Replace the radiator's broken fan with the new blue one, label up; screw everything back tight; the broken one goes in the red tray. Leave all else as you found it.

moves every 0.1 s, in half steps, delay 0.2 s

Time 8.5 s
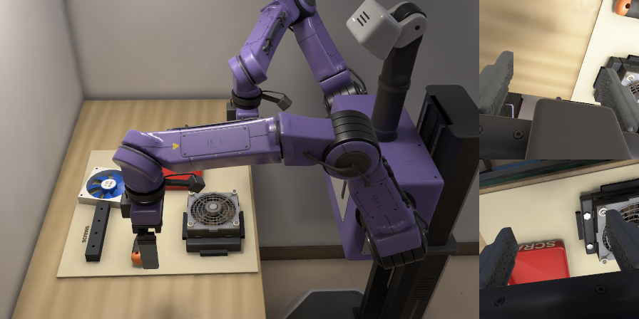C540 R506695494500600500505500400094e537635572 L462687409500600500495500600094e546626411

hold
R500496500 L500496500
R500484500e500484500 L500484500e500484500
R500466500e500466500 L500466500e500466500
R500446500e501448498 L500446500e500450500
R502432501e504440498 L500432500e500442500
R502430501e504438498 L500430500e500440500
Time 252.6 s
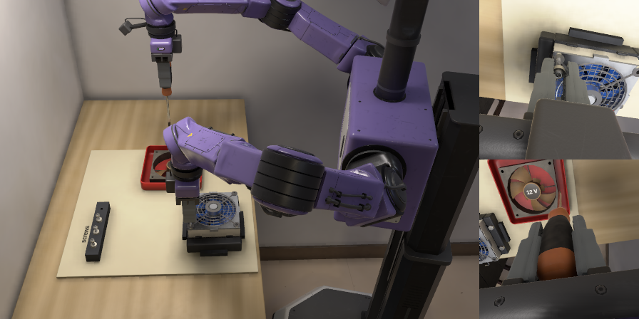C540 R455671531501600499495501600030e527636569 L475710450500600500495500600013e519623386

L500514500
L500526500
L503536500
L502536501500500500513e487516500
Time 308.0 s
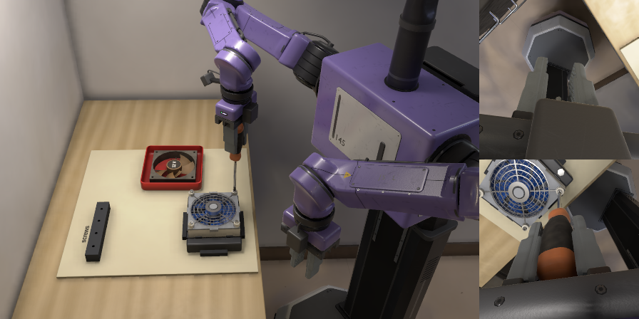C540 R500681478500600499562501579030e490632561 L533692400500600500431500573026e602607362

R498508499498662499500e513474500
R498508499498662499500e516468500
R498508499500662500500e515466497
R498508499500664500500
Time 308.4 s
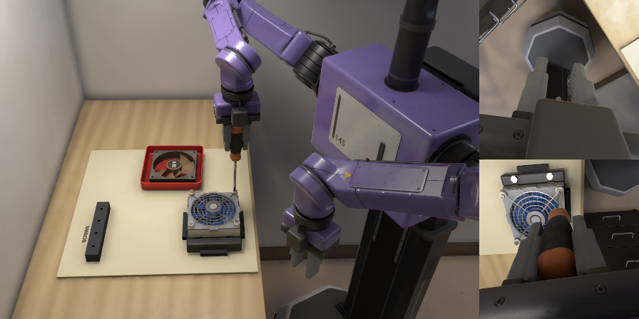C540 R500681477499600499600501506030e492627561 L533692400500600500431500573026e602607362

R497508500498664499500
R499508502498664499500e526460501
R499508502498664499500e525460498
R499508502500664500500e526456494
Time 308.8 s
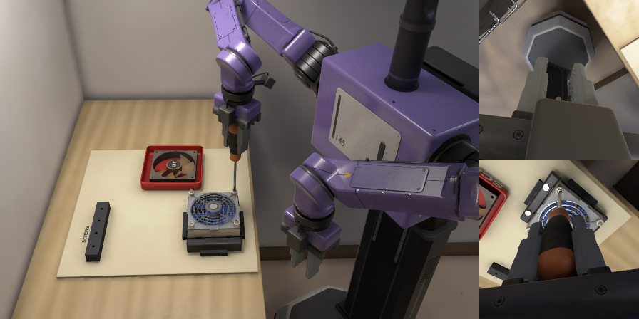C540 R500681477499600501571501430030e495621561 L533692400500600500431500573026e602607362

R500508500500666500500e531452492
R498508499500644500500e529456490
R500508500500602500500
hold
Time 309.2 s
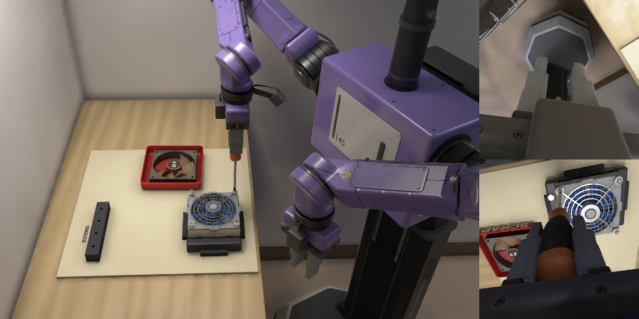C540 R500681478499600501496501400030e499615560 L533692400500600500431500573026e602607362

hold
hold
hold
R497508500
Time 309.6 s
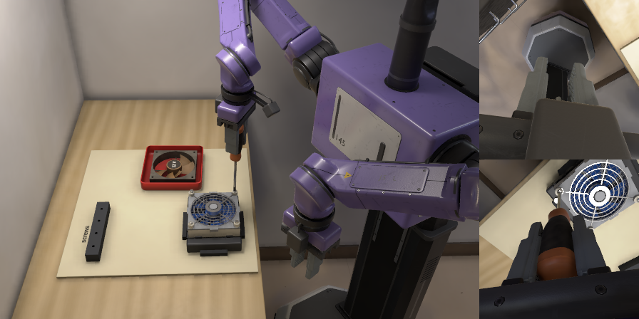C540 R500681477499600501456501410030e502611559 L533692400500600500431500573026e602607362

R497506500500502500500
R497504500500494500500
R499498502500490500500
R499492502
R499486502500472500500
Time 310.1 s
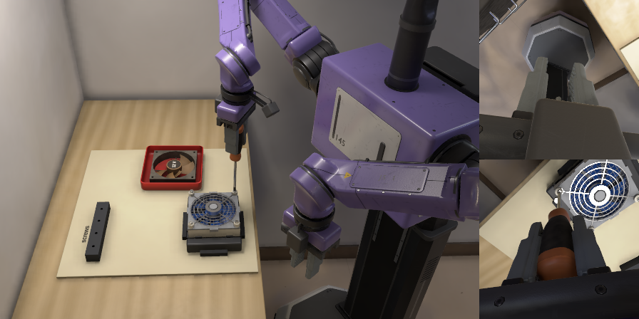C540 R500681477500600501456501410030e502611559 L533692400500600500431500573026e602607362

R499478502500430500500e488520505
R498472499500384500500e478532508
R497472497500352500500e471540504
R494474492500340500500e470540498
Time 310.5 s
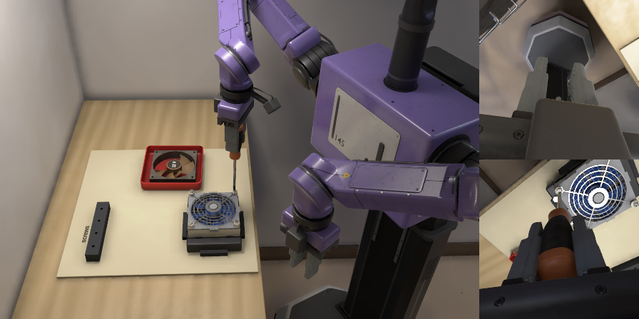C540 R500679478499600501468501405030e501611560 L533692400500600500431500573026e602607362

R488484487500334500500e468538491
R483492480500334500500e465538483
R479496475500332500500e463536479
R473498470500332500500e462536473
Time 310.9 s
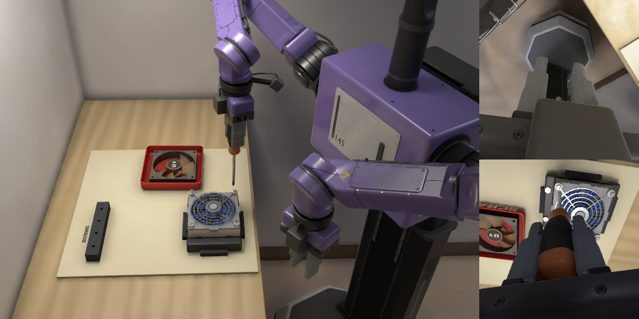C540 R499675477499600500546501411030e497618560 L533692400500600500431500573026e602608362

R469500466500332500500e462536468
R467500462500332500500e461536462
R464500459499332502500e463538461
R464500456499332502500e464538456
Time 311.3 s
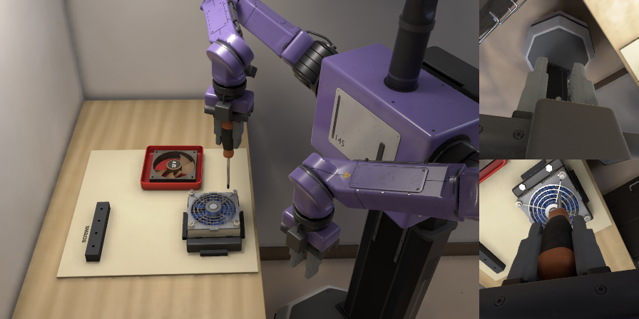C540 R496675473499600500598501479030e491623556 L533692400500600500431500573026e602608362

R461500454499332502500e465540455
R461500454500332500500e466540450
R459500452500332500500e467544449
R459500455500332500500e469550447
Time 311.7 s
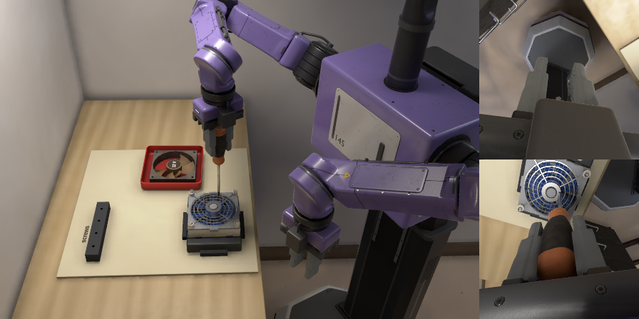C540 R490675466500600499578501563030e485629550 L533692400500600500431500573026e602608362

R461500456498332499500
R462500458498334499500
R465502460498334499500e478552445
R469502463499332502500e481554448
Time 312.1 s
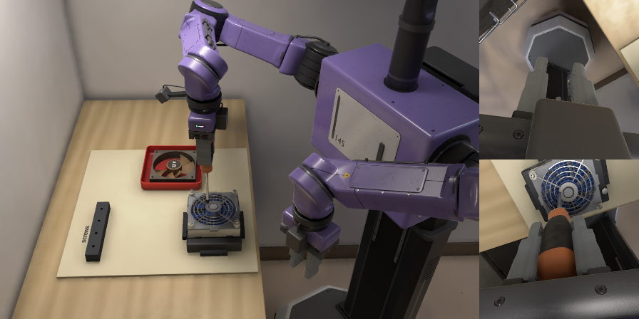C540 R484675459501600500501500600030e481636542 L533692400500600500431500573026e602608362

R472500468499332502500e485558450
R476500472499332502500
R480500478498332499500e493538462
R485500484500332500500e495530472
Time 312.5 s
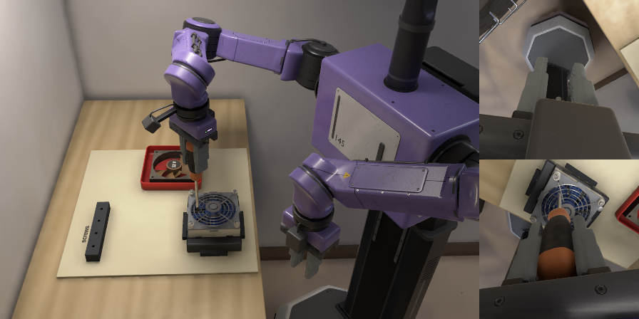C540 R478675453501600500423500564030e477643534 L533692400500600500431500573026e602608362

R491500489500332500500e497528476
R497500495500354500500
R498500499500402500500
R498498499500448500500
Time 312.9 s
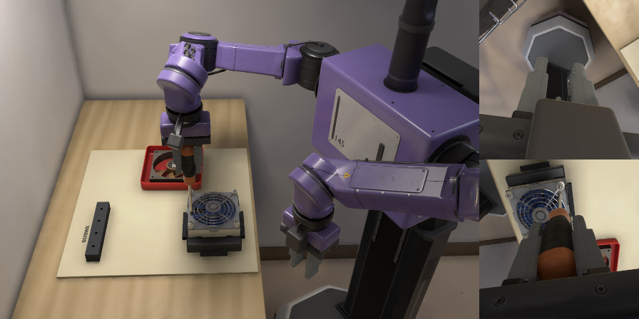C540 R476675450501600501402501481030e476649528 L533692400500600500431500573026e602608362

hold
hold
R502500501
hold
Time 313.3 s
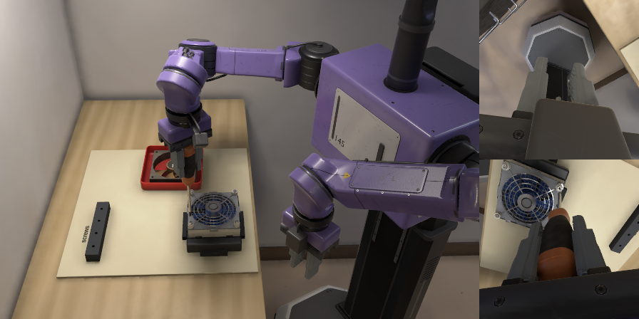C540 R475675450500600501419501442030e476652527 L533692400500600500431500573026e602608362

R502504501500518500500
R501512498498552499500
R501516498498588499500
R500514497497612500500e501478517
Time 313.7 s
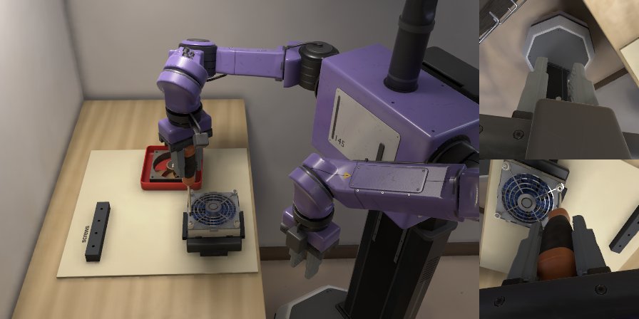C540 R476675450500600501417501444030e476652527 L533692400500600500431500573026e602608362

R500510500500622500500e503470515
R500510500500626500500e503472515
R500516500500610500500
R500520500500574500500
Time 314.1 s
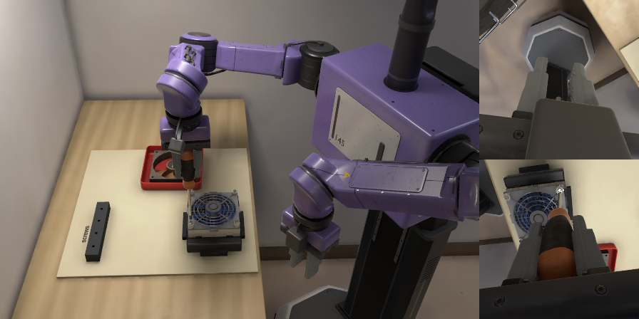C540 R476678450501600500400501497030e476649529 L533692400500600500431500573026e602607362

R500520500500560500500
R500514500500582500500
R501508498500620500500e505468512
R501508498500650500500e508458512
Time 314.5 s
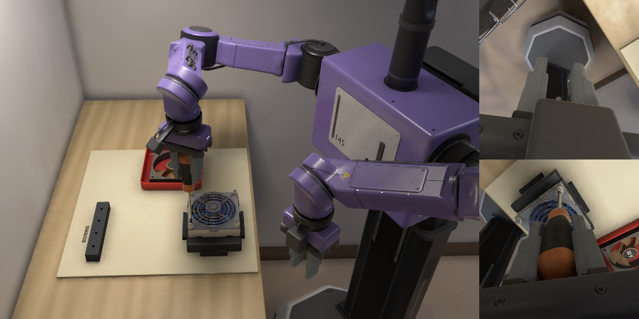C540 R475680450501600500408501540030e477646531 L533692400500600500431500573026e602607362

R500506500498664499500e509456511
R498506499500668497500
R500506500498668499500
R498506499500668497500e515450504
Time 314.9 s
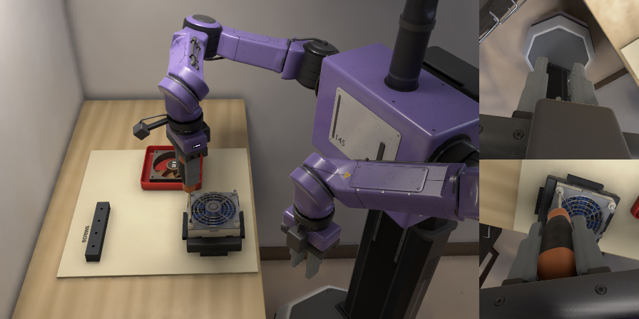C540 R476680450500600499461500592030e478640532 L533692400500600500431500573026e602607362

R501506498501668498500
R500506497501670498500e516452500
R501506498501670498500
R500506500500670500500e520450498
